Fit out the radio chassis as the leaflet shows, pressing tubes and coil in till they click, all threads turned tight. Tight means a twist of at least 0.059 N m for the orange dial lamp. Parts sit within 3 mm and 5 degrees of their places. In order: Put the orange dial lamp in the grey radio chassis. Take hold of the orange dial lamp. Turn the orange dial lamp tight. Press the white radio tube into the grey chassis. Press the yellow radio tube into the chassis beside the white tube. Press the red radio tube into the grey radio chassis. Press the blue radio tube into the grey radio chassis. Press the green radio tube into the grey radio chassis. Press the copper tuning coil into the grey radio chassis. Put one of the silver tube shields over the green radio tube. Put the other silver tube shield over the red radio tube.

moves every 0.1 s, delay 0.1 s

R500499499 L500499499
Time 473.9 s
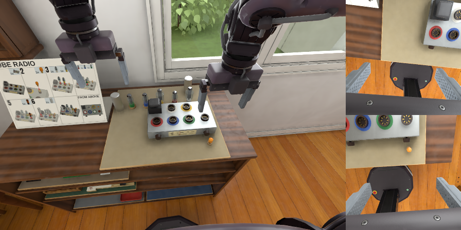C549 R534578319500600500599500513110e593500272 L451566331500600500599500512110e419493260 E493549

R500498499 L500498499
R500494499e498495502 L500495498e501496502
R499489498e498489502 L499489498e500490502
R499484498e498484502 L499484499e501485502
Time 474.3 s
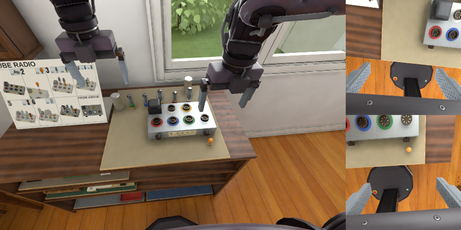C549 R534577319500600500599500513110e593500272 L451566330500600500599500512110e419493260 E493549

R500480498e498481502 L500480499e502482502
R500476499e498479501 L500476498e503480502
R500474499e497478500 L500474498e504479501
R500477499e498479501 L500477499e503480502
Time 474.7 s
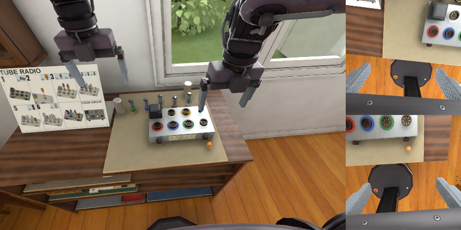C549 R534576319500600500599500513110e593499272 L451564330500600500599500512110e420492259 E493549

R499480499e498480502 L500480499e502480503
R499480499e498480503 L499480499e501481502
R500479499e498480502 L499479499e502481502
R500480499e499480502 L500480499e501481502
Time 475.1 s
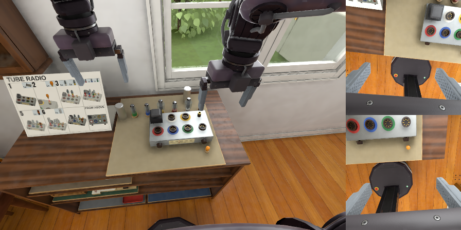C549 R534576319500600500599500513110e593499272 L451564331500600500599500512110e420492259 E493549

R500479498e499480502 L500480498e501480502
R500478498e498479502 L500479498e502480502
R500480499e498479502 L500480498e501481503
R499480499e498479502 L499479499e501481503
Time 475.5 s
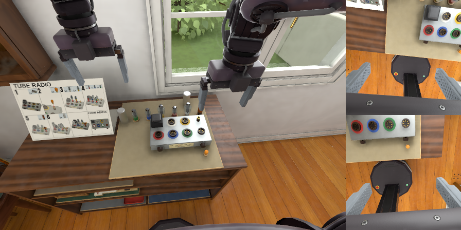C549 R534576319500600500599500513110e593501272 L452565330500600500599500512110e420494259 E493549

R499479499e498479502 L499479499e502480502
R499478499e498480502 L500479499e502480502
R500479498e498480502 L500479498e502481502
R500480498e499480502 L500480498e502481502
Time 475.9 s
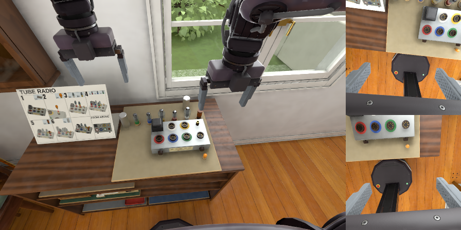C549 R534576319500600500599500513110e593500272 L452564330500600500599500512110e420493259 E493549

R500480498e498480502 L500480498e502481502
R500479499e498480502 L499480499e502481503
R500480499e498480502 L499480499e502481503
R499480499e498480502 L500480499e501481503
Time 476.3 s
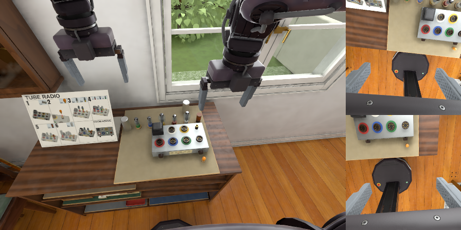C549 R534576319500600500599500513110e593499272 L451564330500600500599500512110e420492259 E493549

R499481498e498480503 L500481498e501481503
R500484498e499481504 L499484498e499482503
R500489499e499486504 L499489498e499487504
R499494499e498493503 L500494498e500494503
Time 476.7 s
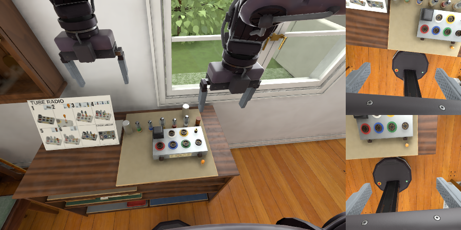C548 R534578319500600500599500512110e593500272 L451566330500600500599500512110e419493260 E493549

hold
hold
hold
hold
R500499498 B500500501
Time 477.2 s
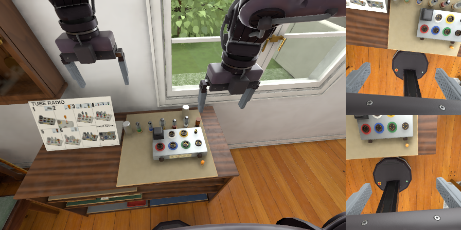C549 R534578319500600500599500513110e593500272 L452566330500600500599500512110e419493259 E493549

B501501507
B503502517
B505503529
B507505540
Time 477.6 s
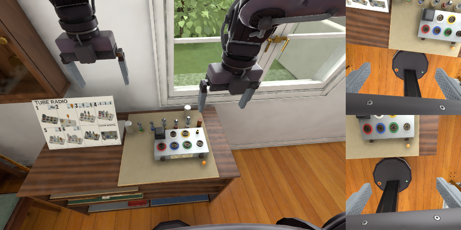C548 R533578319500600500599500513110e591500274 L451566330500600500599500512110e418493259 E493549

B508507550
L497500499 B509508559
B510508566
B511509571
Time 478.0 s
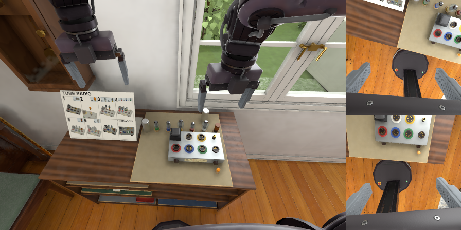C549 R533578319500600500599500513110e591500275 L451566330500600500599500512110e417493258 E493549

B512509575
B512510576
B512510576
B511510574
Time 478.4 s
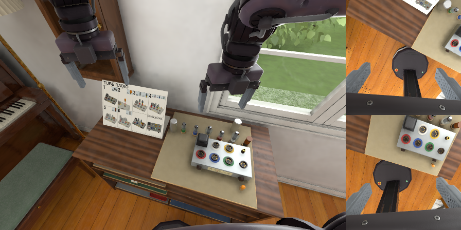C549 R534578319500600500599500513110e591500275 L451566330500600500599500512110e417493258 E493549

B511509571
B510508565
B509507558
B508506549
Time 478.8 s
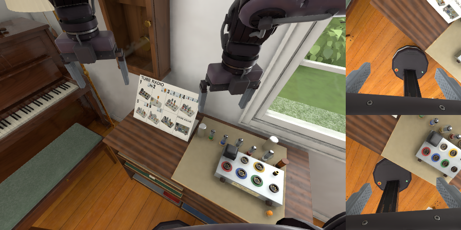C549 R534578318500600500599500513110e592500274 L452566330501600500599500512110e418493258 E493549

B507505540
B505503529
B502502518
hold
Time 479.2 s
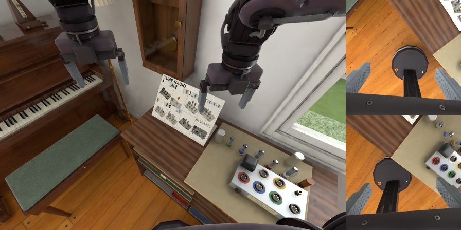C549 R534578318500600500599500513110e594500272 L452566330501600500599499512110e420493259 E493549

hold
hold
hold
hold
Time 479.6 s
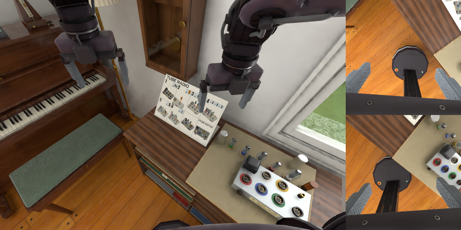C548 R534578319500600500599500513110e593500272 L452566330500600500599500512110e419493260 E493549

hold
hold
hold
hold
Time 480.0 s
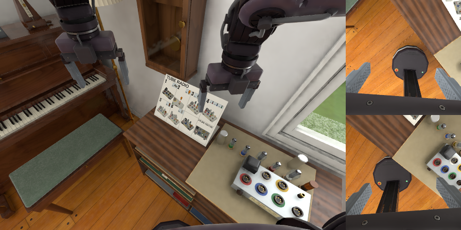C549 R534578319500600500599500513110e594500272 L452566330500600500599500512110e419493259 E493549

hold
E497500
E479497
E452493
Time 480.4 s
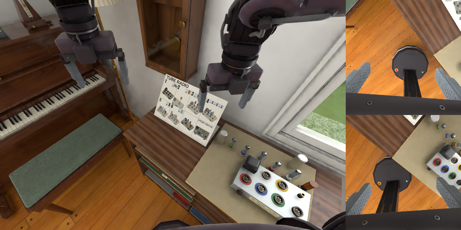C548 R533578319500600500599500513110e593500273 L451566330500600500599500513110e419493259 E492549

E428490
E422490
E439492
hold
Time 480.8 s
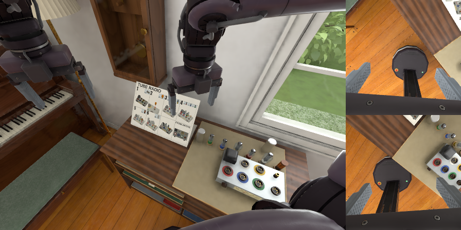C546 R505579324500600500591500541110e576501297 L423567311500600500592500540110e413494234 E476546

hold
hold
hold
hold
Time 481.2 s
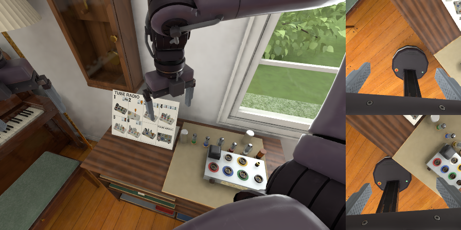C546 R497579324500600500588500548110e570501303 L417567305500600500588500548110e413494227 E471546

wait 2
R500500498
R499501497499498500500
R496503496498496501500
R494505494497493502500
R492506491496491503500
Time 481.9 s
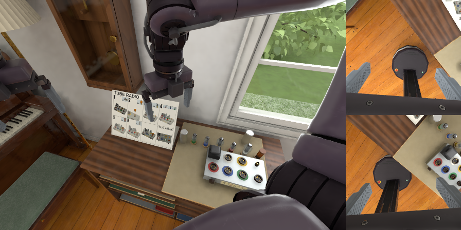C546 R496580323499600498585502552110e569502304 L417567305500600500588500548110e413494227 E471546

R489508489495488505500
R488510487494485506500e499513513
R486511485493483507500e499515515
R484511482492481508500e498516515
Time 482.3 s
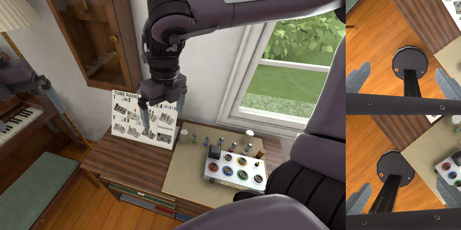C546 R491584319493599488573513568110e570507309 L417567305500600500588500548110e413494227 E471546

R482511480491479510500e499517515
R482510478490478513500e500520515
R481509476490477515500e502522516
R481508474491476517500e502524516
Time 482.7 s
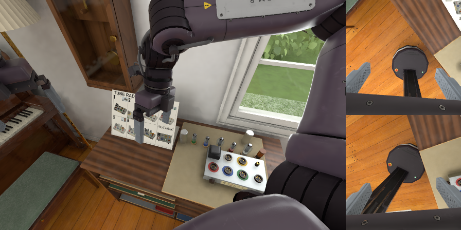C546 R483589310484594471543534584110e571515315 L417567305500600500588500548110e413494227 E471546

R481506474491475520500e503527515
R482503473491475522500e504529513
R482500474491475525500e505530512
R483497475492476528500e507532511
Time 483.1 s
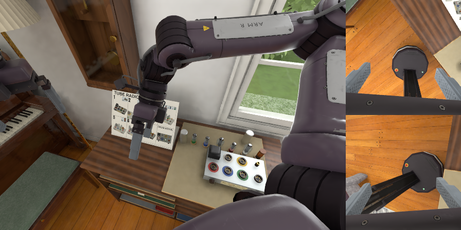C546 R475591299472582450496552586110e573527321 L417567305500600500588500548110e413494227 E471546

R484494477493478530500e508532509
R486491479494480532500e508532506
R488489483496482535500e512533504
R491487487498485537500e513534500
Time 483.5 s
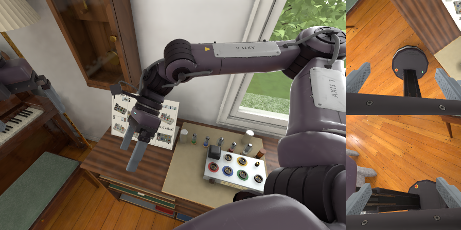C546 R468589289458559430445545571110e577542323 L417567305500600500588500548110e413494227 E471546

R493486491499488538500e514532498
R496485495501491539500e515530494
R498485499503494539500e515528492
R501485502505497540500e517526491
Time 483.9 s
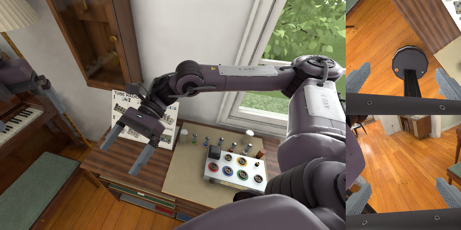C546 R465582287445530422419503558110e584555321 L417567305500600500588500548110e413494227 E471546

R504486506507501539500e518523489
R508488508509503538500e518521486
R514491507510504536500e519517484
R521497504509505533500e521514481
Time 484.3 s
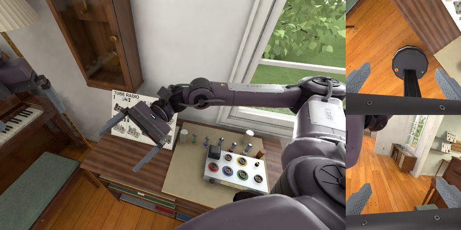C546 R469577291434500425437445556110e593564314 L417567305500600500588500548110e412494227 E471546

R526508503508508526500e524508477
R526528507510514516500e526498474
R523550516513522506500e527491471
R524568523517526496500e524486471
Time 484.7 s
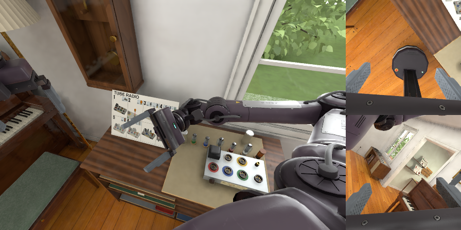C546 R480589295420492440467423554110e605563302 L417567305500600500588500548110e412494227 E471546

R531579524520526488500
R541581521523523483500
R551579514524518479500
R560574507524512475500e509470480
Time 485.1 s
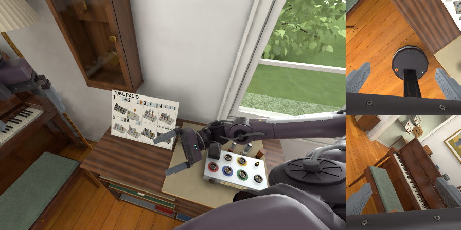C546 R494620305407522471467415541110e613552290 L416567305500600500588500548110e412494227 E471546

R568567501523506473500e504468485
R573558495521501472500e500466489
R576549491519498472500
R577539488516495472500
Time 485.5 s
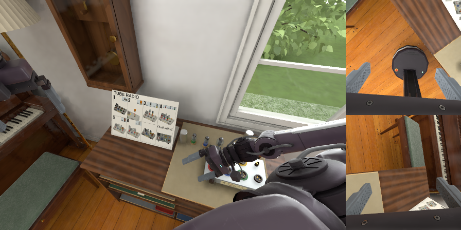C546 R525648305423563492436425516110e614538285 L416567305500600500588500548110e412494228 E471546

R577529486514492472500
R574521484511489474500e491472498
R570513483508488475500
R565507484506488477500
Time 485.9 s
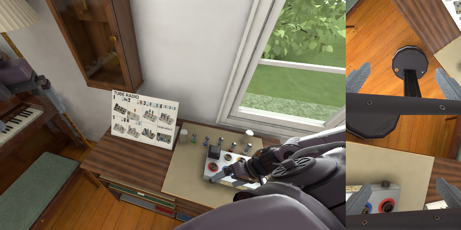C546 R559660299455589499411455493110e610525283 L416567305500600500588500548110e412494228 E471546

R558502486505489480500
R552498487503489482500e489483503
R545495488502490484500e489485504
R537494490501491486500e491488503
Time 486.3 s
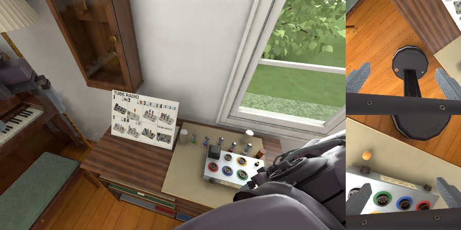C546 R586661293486599500405487473110e605517283 L416567305500600500588500548110e412494228 E471546

R529494491501492489500e493491503
R522495493500494492500
R515496495500497495500
R508497498500498497500
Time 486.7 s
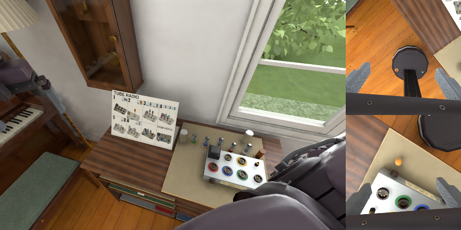C546 R596659291498600500406498465110e603514284 L416568305500600500588500548110e412494228 E471546

R502499498
hold
hold
hold
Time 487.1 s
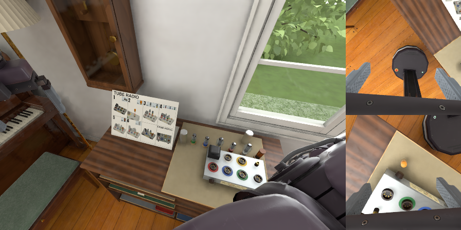C546 R597659291500600500407500463110e603514284 L416567305500600500588500548110e412494228 E471546

hold
R499499498
R499498497
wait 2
R500505498500500500460
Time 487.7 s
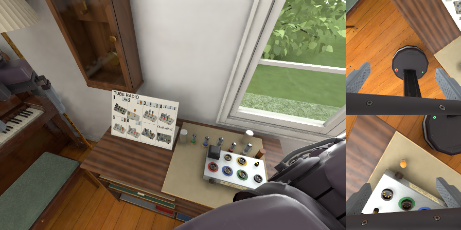C546 R597658290500600500407500463110e602514284 L416567305500600500588500548110e412494228 E471546

R499511498500500500460
R500516499500500500460
R500518499
R499518498501500500460
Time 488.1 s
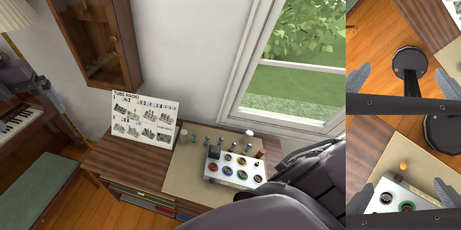C546 R597666290500600500407500463080e606520286 L416567305500600500588500548110e412494228 E471546

R500518498501500500460
R500518498500500500461
R499518498
R499518499
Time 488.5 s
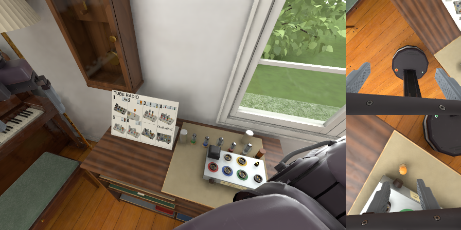C546 R597675290500600500407500463034e609529289 L416567305500600500588500548110e412494228 E471546

R500518499
R500518498
R500519498
R500523499
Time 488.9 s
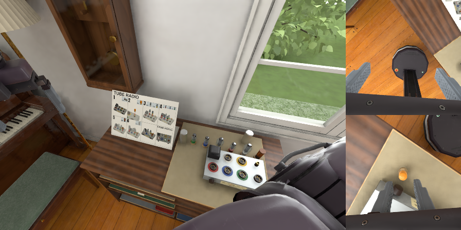C546 R597682290500600500407500463034e611538291 L416567305500600500588500548110e412494228 E471546

R499526499
R499522498
R500515498
R500507499
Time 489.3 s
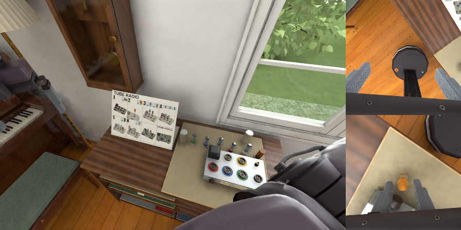C546 R597692290500600500407500463034e612548292 L416567305500600500588500548110e412494228 E471546

hold
hold
hold
R500500499500500500476
hold
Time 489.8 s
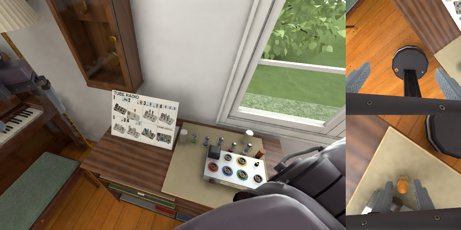C546 R597693290500600500407500463034e612549292 L416567305500600500588500548110e412494228 E471546

hold
hold
hold
hold
R500498498500500500493
